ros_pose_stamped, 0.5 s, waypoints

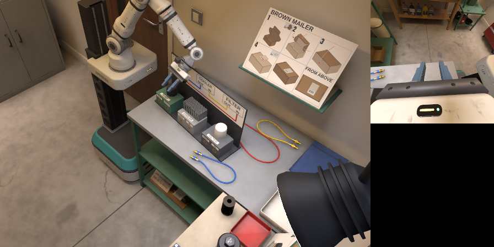R 495 -50 273, -19 -74 -65, -98 8 20, 34. Base. Camera 1383 -903 1374, -44 50 -75, 73 68 2
pose: {position: {x: 0.4951, y: -0.0496, z: 0.2732}, orientation: {x: 0.645, y: -0.639, z: 0.209, w: 0.363}}
gripper: {position: 0.0343}
base: {forward: 0.0000, left: 0.0000, turn_left: 0.000}

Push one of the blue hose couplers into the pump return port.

pose: {position: {x: 0.6051, y: -0.0826, z: 0.1912}, orientation: {x: 0.474, y: -0.837, z: 0.078, w: 0.261}}
base: {forward: 0.0001, left: 0.0000, turn_left: 0.000}
